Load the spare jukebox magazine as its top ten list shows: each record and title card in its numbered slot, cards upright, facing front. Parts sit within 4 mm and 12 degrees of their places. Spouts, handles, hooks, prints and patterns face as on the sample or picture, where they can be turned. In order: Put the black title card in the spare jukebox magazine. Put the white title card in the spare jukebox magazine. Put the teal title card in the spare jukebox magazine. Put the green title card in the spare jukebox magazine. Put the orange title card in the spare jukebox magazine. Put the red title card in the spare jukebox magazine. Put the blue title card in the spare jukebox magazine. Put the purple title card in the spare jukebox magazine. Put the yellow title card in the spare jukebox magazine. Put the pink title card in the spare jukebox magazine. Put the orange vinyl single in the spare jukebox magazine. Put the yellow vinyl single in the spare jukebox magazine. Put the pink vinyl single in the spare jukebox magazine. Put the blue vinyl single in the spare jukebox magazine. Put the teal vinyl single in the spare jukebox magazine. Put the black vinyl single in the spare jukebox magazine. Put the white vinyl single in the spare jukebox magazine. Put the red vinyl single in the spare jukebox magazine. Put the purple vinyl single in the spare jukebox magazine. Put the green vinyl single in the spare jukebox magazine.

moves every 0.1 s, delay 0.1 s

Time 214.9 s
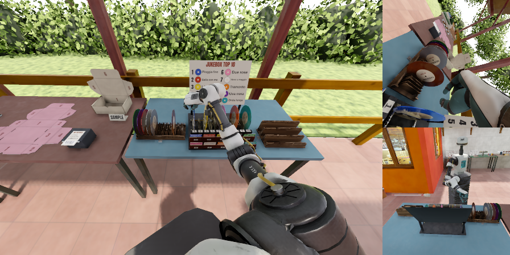C544 R497609410491588546402484510003t515534624i516560625m507544574r490540566l479539559e552602320 E468543

R439498491499501499500
R439498491499501499500
R439497491499502499500
R440497491
R440497491500501499500
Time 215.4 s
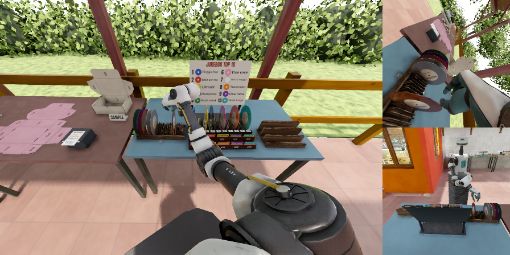C544 R468609407494589545402486513003t515534624i516560625m507544574r490540566l479539559e521604318 E468543

R440498491500501498500
R441498491
R442498491499501499500
R453501493500501499500
R470508495500501499500
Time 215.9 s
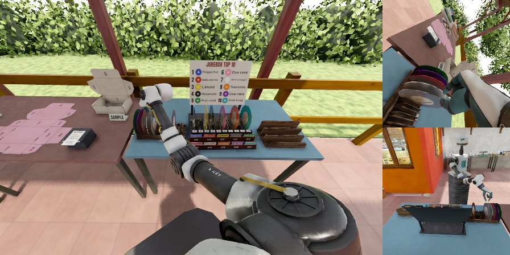C544 R440609403496590544402489514003t515534624i516560625m507544574r490540566l479539559e498596314 E468543

R488510497
R497506498
hold
hold
hold
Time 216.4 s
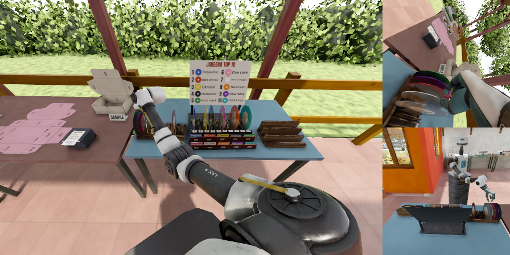C544 R435613402497590544402490515003t515534624i516560625m507544574r490540566l479539559e493593312 E468543

R500503499
R500508499
R500513499
R500514499
R500513499
R500510498t500504500i500495500
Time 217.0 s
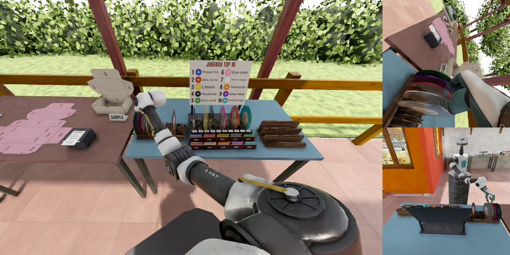C544 R435617403497590544402489515003t515534624i516560625m507544574r490540566l479539559e494595311 E468543

R500505498
R500502498t500504500i500495500
Rt500504500i501495500
Rt500504500i500495500
Rt500504500
